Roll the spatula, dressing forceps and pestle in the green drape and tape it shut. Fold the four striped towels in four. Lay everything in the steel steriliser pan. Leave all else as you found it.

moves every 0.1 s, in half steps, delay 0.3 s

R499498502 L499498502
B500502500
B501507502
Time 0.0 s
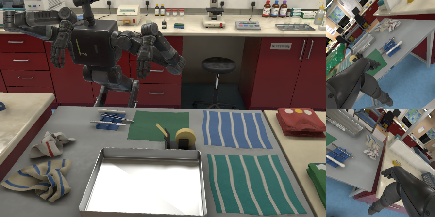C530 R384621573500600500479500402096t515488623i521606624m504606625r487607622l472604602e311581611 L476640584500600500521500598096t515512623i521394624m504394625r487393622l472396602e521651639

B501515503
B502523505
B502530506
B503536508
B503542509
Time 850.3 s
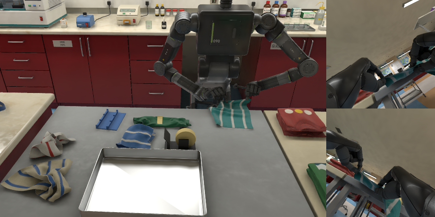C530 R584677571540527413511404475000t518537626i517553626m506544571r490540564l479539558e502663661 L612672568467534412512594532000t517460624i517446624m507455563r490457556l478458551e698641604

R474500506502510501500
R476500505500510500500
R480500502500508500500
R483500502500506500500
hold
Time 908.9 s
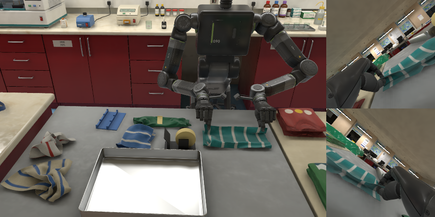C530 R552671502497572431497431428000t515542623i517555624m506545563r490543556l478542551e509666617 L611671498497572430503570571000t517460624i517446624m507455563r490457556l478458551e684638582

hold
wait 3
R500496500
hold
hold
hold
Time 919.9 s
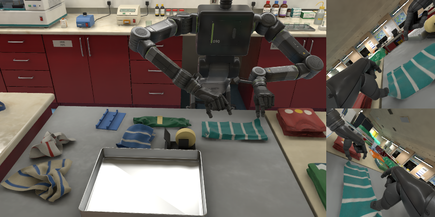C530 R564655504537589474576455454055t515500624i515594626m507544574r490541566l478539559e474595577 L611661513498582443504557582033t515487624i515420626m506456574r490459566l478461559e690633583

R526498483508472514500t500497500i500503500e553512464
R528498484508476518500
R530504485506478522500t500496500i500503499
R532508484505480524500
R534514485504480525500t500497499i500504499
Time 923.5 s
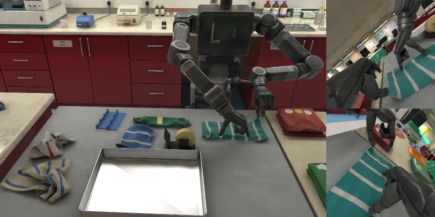C530 R580675495500600500600500495072t515488623i515606624m507544574r490541566l478539559e520605557 L612661514498582443504557582033t515487624i515420626m506456574r490459566l478461559e690633583

hold
hold
L500492504t500499500
Ri500499500 L501488510497500501500i500501500
Rt500502500 L503482515495500501500t500494500i500505500m500500499r500500499
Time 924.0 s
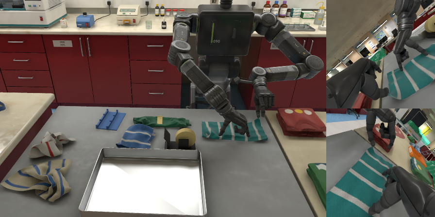C530 R580675495500600500600500495073t515487623i515606623m507544574r490541566l478539559e521605557 L612661514498582443504557582033t515487624i515420626m506456574r490459566l478461559e690633583

L503480523493500500500t500498500i500502500m500501500r500501500
Ri501499501 L506478529491502499500t500496500i500504500m500500499
Rt500503501i501498501 L508478535488502500500t499500500i500499500m500500501r500500501
Rt500503501 L509480537487504502500
Rt500504501 L509480540486506501500i500499500e525492524
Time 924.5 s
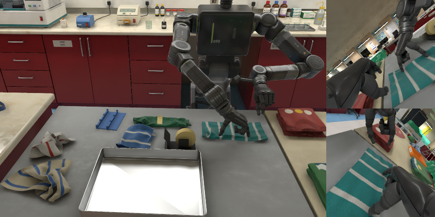C530 R580675495500600500600500495074t515487622i515607623m507544574r490541566l478539559e521605557 L612658517497580440503560580028t515483624i515423626m506457574r490460566l479461559e692633585

Rt500505501i500497501 L510482543486508501500e529490526
Rt500505501i500497501 L510484543486508501500t501499500i500501500m500500499e527492529
Ri500496501 L509490537487506502500t500499500e523496527
Ri500495501 L506492534488506500500
Ri500494501 L506494526490504501500
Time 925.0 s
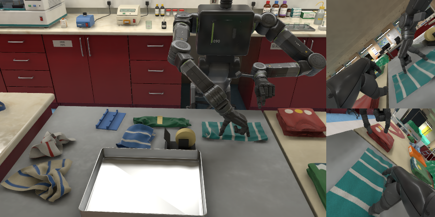C530 R580675495500600500600500495072t515489623i516606623m507544574r490541566l478539559e521605557 L615654525494573432506568573028t515483624i515423626m506457575r490460566l479460559e697632590

Ri500494502 L502496520
Ri501493502 L501498510497502501500
Rt501502500i501492502
Ri501492502
Ri501492502
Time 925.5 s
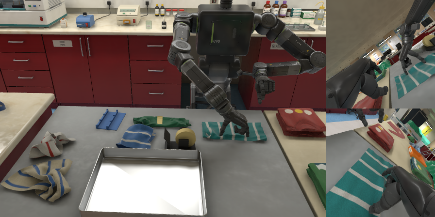C530 R580675495500600500600500495069t515490623i515603624m507544574r490541566l478539559e521605557 L616652532490567427508574567027t515482624i515424626m506457574r490460566l479460559e701631596

Ri500492502
Ri500492502 L499498502
hold
hold
hold
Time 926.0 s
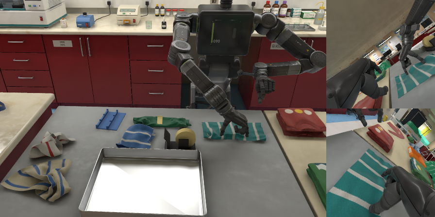C530 R581675495501600500600499495065t516491623i515598626m507544574r490541566l478539559e521605558 L617652532490567426509574566027t515482624i515424626m506457574r490460566l479460559e702631596

hold
hold
hold
Ri501494501
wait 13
R493510505501502503500 L497500505
R492510507501506503500 L498502511498500499500
R491510508501512503500 L497506517496500500500
R490510510501516503500 L500508521
R489510512501520503500 L498510527495498501500
R485510514501524503500 L498514531493498500500
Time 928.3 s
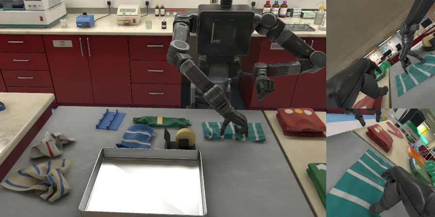C530 R581675495501600500600499493064t515492623i516597626m507544574r490541566l478539559e519605558 L617652533490566426509575566027t515482624i515424626m506457574r490460566l479460559e702631597

R487510515501524503500t501501500 L497516533493500500500
R487510515501526503500 L497514533493500500500
R488510516502526504500t501500500 L497514533493500500500
R488510516502526504500e481466501 L495516532493500500500e496512511
R490510517501526503500 L496516530493500500500
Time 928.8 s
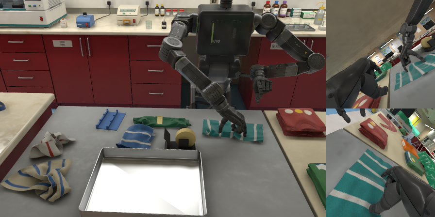C530 R579675498501600499597499475064t515492623i516597626m507544574r490541566l478539559e511602559 L617656540490562422508578562027t515482624i515424626m506457574r490460566l479460559e702635601

R490510517501526503500 L496516530493500500500
R490510517502526504500 L496516530495500501500
R493510517502526504500 L496516530495500501500
R494510518502526504500t501500500 L495518532493500500500
R493510519502526504500e523448497 L494518531
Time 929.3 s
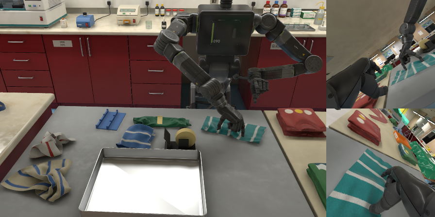C530 R578675501501600499589499455064t515492623i516597626m507544574r490541566l478539559e506594559 L616659548490557419507582557027t515482624i515424626m506457574r490460566l479460559e701638604

R493510519502526504500e535446495 L491516532496500500500
R493510519503526502500t502500500i500494501e550436497 L489516531496500500500
R493510517503524502500e559438497 L491516527495500501500
R492510518503520502500e539464500 L492514526495500501500
R493510519502518504500e498502499 L490514525496500500500
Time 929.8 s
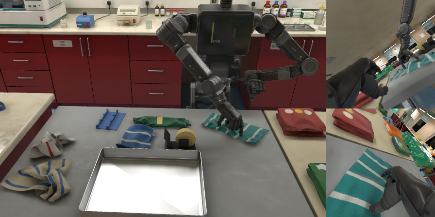C530 R577675504500600499577499436064t516492623i516598626m507544574r490541566l478539559e510581559 L615664556489553416507585553027t515482624i515424626m506457574r490460566l479460559e700642608

R494510522502522504500t502500500i500494501 L486514524496500500500
R494510522503526502500 L484518528496500500500
R494510522503528502500e453552505 L483518529495500501500
R495510520502526504500e457554507 L484518528495500501500
R494510522501526503500e466550506 L483516525496500500500
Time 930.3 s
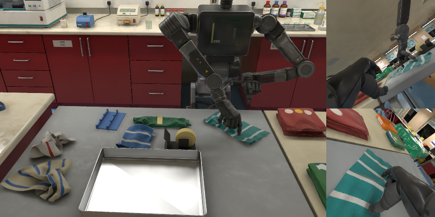C530 R577675507500600499565499424064t517492623i515597625m507544574r490541566l478539559e513575559 L613667562489550414506587549027t515482624i515424626m506457574r490460566l479460559e697646611

R494510522502526501500e482534503 L482516524496500500500
R496508523503528502500 L482514524495500501500
R498508524503526502500 L481514521495500501500
R499510525503526502500 L479512520496500500500e476516502
R498510527502526501500 L478512518
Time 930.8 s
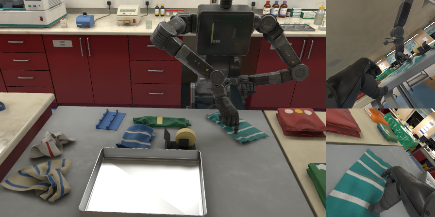C530 R577675511500600499546499411064t518492623i515597626m507544574r490541566l478539559e503586560 L609672568489546412506589545027t515482624i515424626m506457574r490460566l479460559e692651614

R497510529503526502500 L475510516
R498510531503526502500 L472512516498500499500
R500510532503526502500 L470510515497500501500
R502510533503526502500 L469510514
R501510535504526500500 L467510513
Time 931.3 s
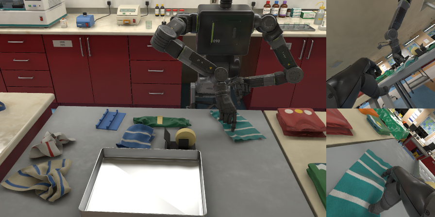C530 R577675517500600499526499404064t518492623i515596626m507544574r490541566l478539559e503589560 L603675573489543410506590543027t515482624i515424626m506457574r490460566l479460559e687656615

R501510535503526499500 L465508512498500499500
R500510532502522501500i501495502e517508494 L469506510
R500508528503518502500 L474506508
R500510521503514502500 L481504505499500502500
R500510516504510500500 L487502502
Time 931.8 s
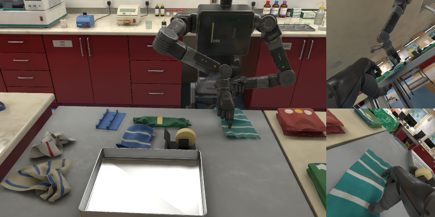C530 R577675524500600498505498400064t518492623i515596626m507544574r490541566l478539559e505592560 L596677576489541410505591541027t515482624i515424626m506457574r490460566l479460559e679661617

R498510511504506500500i501494501 L493500500
Ri501495501
Ri500496500
Ri500497500
hold
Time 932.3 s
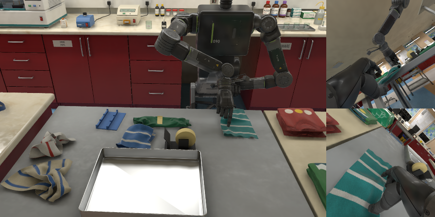C530 R578675527500600499496499400064t518492623i516598626m507544574r490541566l478539559e507592559 L592678577489541409505591540027t515482624i515424626m506457574r490460566l479460559e675664618

hold
Ri500496501
Ri500495501
Ri500494502
Ri500493502
hold
Ri500493501
Ri499494501
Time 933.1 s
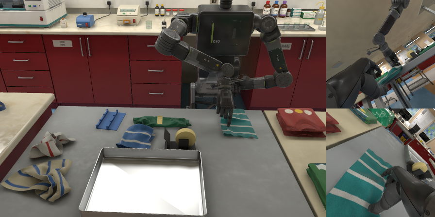C530 R578675527500600499496499400065t518492623i516599625m507544574r490541566l478539559e507593559 L592678577489541409505591540027t515482624i515424626m506457574r490460566l479460559e675663618

hold
hold
hold
Ri500495501
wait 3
Ri501495501
hold
R497510505 L498500496
L496498495
R498510508 L496498491500498500500
R497510510 L495498488
R498510511 L493498484500496500500
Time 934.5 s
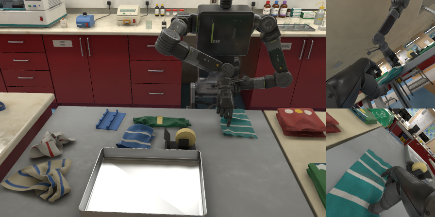C530 R578675527500600499496499400064t518492623i515598626m507544574r490541566l478539559e507593559 L592678577489541409505591540027t515482624i515424626m506457574r490460566l479460559e675664618

R497508512 L492498482500494500500e484502488
R499508513 L490498481501494498500
R497508512 L491498479501494498500
R497508512 L491498479500494500500
R497508512 L492498482
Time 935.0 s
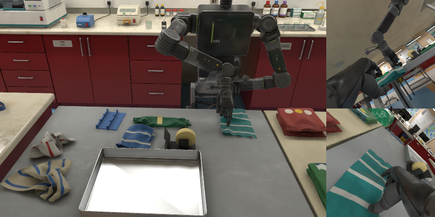C530 R578675529500600499496499400064t518492623i515598626m507544574r490541566l478539559e507593559 L591678574492540409503591540027t515482624i515424626m506457574r490460566l479460559e673664617

R498508511 L494498487500496500500
Ri501494501 L496498491
R499508506
L499498497
Ri500494501
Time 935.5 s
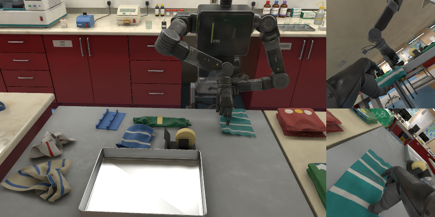C530 R578675530500600499496499400064t518492623i515598626m507544574r490541566l478539559e507593559 L589678569495541409502591541027t515482624i515424626m506457574r490460566l479460559e669665615

hold
Rt499500500
hold
hold
hold
hold
hold
hold
hold
hold
hold
hold
hold
Rt501500500
hold
Ri501495501
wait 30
L499502497t500501500
L499506495497500501500t500502500i499499500
R499508502 L498510492496500500500
R498508499 L497512489496498500500t500502500i500497500
R499508497 L497512482493498500500t500502500
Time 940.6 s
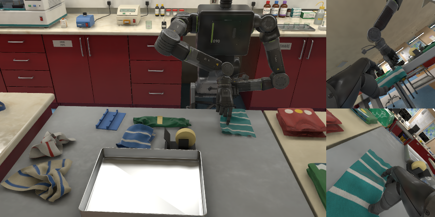C530 R578675530500600499496499400064t518492622i515597626m507544574r490541566l478539559e507593559 L589678569496541409502591541027t515482624i515424626m506457574r490460566l479460559e669665615

R498510496 L497514477493500500500
R498510496i501496501 L497512473493500500500t500503500i500498500
R498510496 L495508472493500500500i500498500
R498510496 L496504467493500500500
R498510496 L497502466i500499500
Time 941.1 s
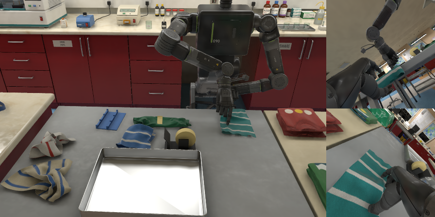C530 R578675530500600499496499400063t518491622i515594626m507544574r490541566l478539559e507593559 L588681566496536407502593536031t515485624i515421626m506457574r490460566l479460559e667665614

R498510496t498499501 L497500468
Rt497497501i501501500 L498498471500500500500
Rt497497500i501502500 L498496476497500501500
L499496481
Rt498499500i501502500 L499494490500500500500
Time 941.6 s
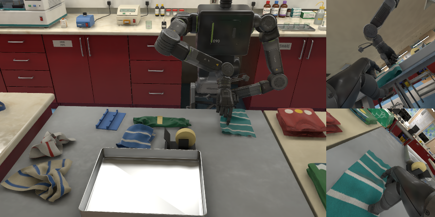C530 R578675529500600498496498400063t518490623i515591627m507544574r490541566l478539559e507593559 L587682558496532405502595532035t514487624i515419626m506457574r490460566l479460559e665665610

Ri501502500 L500492496503500499500t501498500i500503500
Ri501502500 L500490500t501496500i500504500r500500499
Ri501502500 L500486500504500500500t500498500i500502500e505496491
R497510501i501502500 L498484499504500500500i500501500
Ri501502499 L499482497507500500500t500495500i500506499m500500499
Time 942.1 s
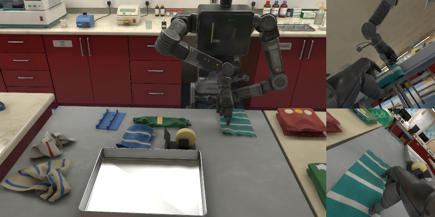C530 R578675528500600499496499400067t514487623i516594627m507544574r490541566l478539559e507593559 L587681554496531405501595531034t515487624i515419626m506457574r490460566l479460559e665665609

Rt501501500i501502499 L501484498507500500500t500499500i500503500m500500501
L500486500507500500500t500494500i500505500m500500501r500500501
L499488502507500500500t500496500i500504500
Rt501502500 L499490502510500499500t500494500i500505500
Ri500499501 L501490503510500499500t500494500i500505500
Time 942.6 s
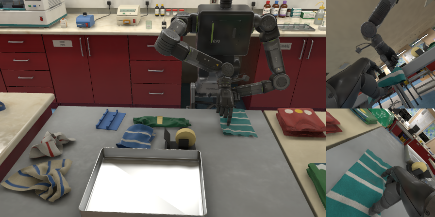C530 R578675528500600499496499400068t514487623i516597626m507544574r490541566l478539559e507593559 L587677554496536407501593536026t515482624i515426625m506457574r490460566l479460559e666664608

Rt501503501i500498501 L501492503510500499500t500494500i500505500
Rt501503501 L500492504509500501500i500505500
Rt501503501 L500494504509500501500t500496500i500505500
Rt501504500 Lt500496500i500505500
Rt500502500 L499498502503500499500t500496500i500504500
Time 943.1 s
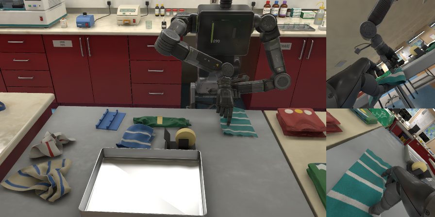C530 R578675529500600499496499400067t515489622i516598626m507544574r490541566l478539559e507593559 L587675555496543410502590543015t515475624i515432625m506457574r490460566l479460559e668663608

L500498500503500499500t500499500
Rt500501500 Lt500494498i501507498m500500499r500500498
Ri500499500 Lt500499500i500502500m500500499r500500499
Lt500495499i500505499m500500499r500500499
Rt500501501 Lt501492498i501507498m500500497r500500497l500500498
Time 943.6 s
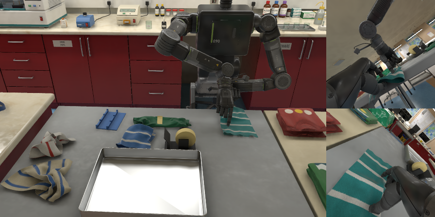C530 R578675528500600499496499400064t516491623i516597626m507544574r490541566l478539559e507593559 L587674556496547412502588547007t515469624i516439626m506457574r490460566l479460559e669663609

Lt501491498i502509497l501500497
Lt500496499i501503499m500500497r500500497
Rt499500500i500498501 Lt499500500i500501500m500500497r500500497l501499498
Lt499501500i499500500m500500497l500500498
Li499499501m500500497r500499498l500499498
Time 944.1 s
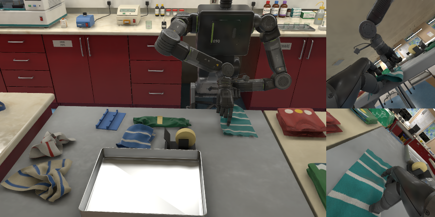C530 R578675528500600499496499400064t516492623i516598626m507544574r490541566l478539559e507593559 L587674556496547412502588547000t516462623i517446624m506456571r490460563l479460557e669663609

Ri500498500 Lt500501501i500498501m500500499r500499500l500500499
Ri500499500 Lt500502501m500500501r500499501l500500501
Lt500501501i500499500m500500503r500500502l500501502
Lr500500502l500501502
Ri500499500 Lm500500502r500500502l500500502
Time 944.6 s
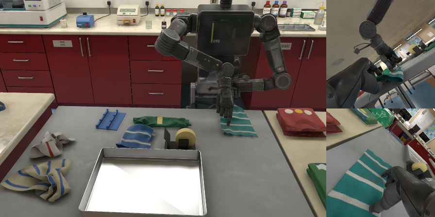C530 R578675528500600499496499400064t515492623i515597626m507544574r490541566l478539559e507593559 L587674556496547412502588547000t515463623i516445625m506456568r490459560l479460554e669663609

Lm500500502
Ri500499500 Lr500500502
hold
Lm500500501l501501501
Rt500500499
hold
Ri500498501
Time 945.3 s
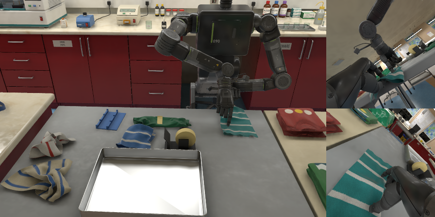C530 R578675528500600499496499400064t515492623i515597625m507544574r490541566l478539559e507593559 L587674556496547412502588547000t515465624i516444625m506456572r490459564l479460558e669663609

hold
Ri500497501 Lt500501500
hold
Ri500498500
Ri500499500
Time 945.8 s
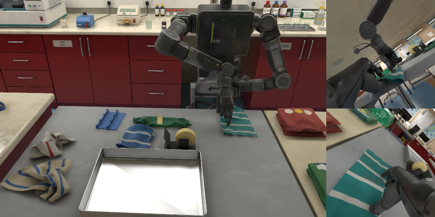C530 R578675528500600499496499400064t515491622i515597626m507544574r490541566l478539559e507593559 L587674556496547412502588547000t515465624i516444625m506456573r490459564l479461558e669663609

hold
Rt501501500
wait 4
Rt501500500
hold
Li500499501
L499500502m500500501r500500501l500500501
Rt502500501 L500502504t500498500m500500502
L500502504t500495499i500504499m500500501
L500502504t501490497i501510496m500500498r500500498l500499498
Ri501498501 L500502504t501486495i502514494m500500497r500500497
Rt500501500 Li502512495m500500497l501500497
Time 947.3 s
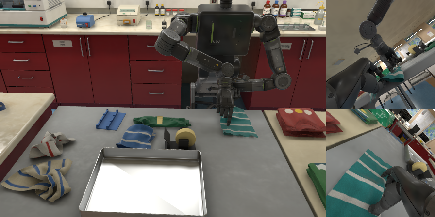C530 R578675528500600499496499400065t517491622i515597626m507544574r490541566l478539559e507593559 L587675557496547412502588547000t515465624i516443626m506456574r490459565l479461559e668663609

L499500502m500500497r499500497l501499498
Lm500500497l501499498
Rt500501500i500499500 L500500500m500500497r500500497l500500498
Ri500500499 Lm500500497l500500498
Ri500501499 Lm500500497r500499497l500500498
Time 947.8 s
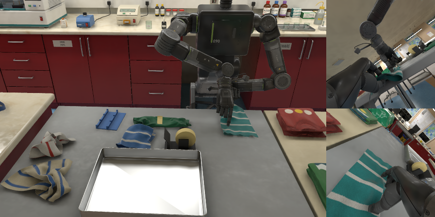C530 R578675528500600499496499400064t518491623i516597626m507544574r490541566l478539559e507593559 L587675558496547412502588547000t515461623i516446625m506456570r490459562l479460556e668664610

Lm500500497l500499498
Rt501501500 Lm500500497r500499498l500499498
Ri500499501 Lr500499498
Ri500498501 Lm500499498l500499499
Ri500497501 Lr499499499
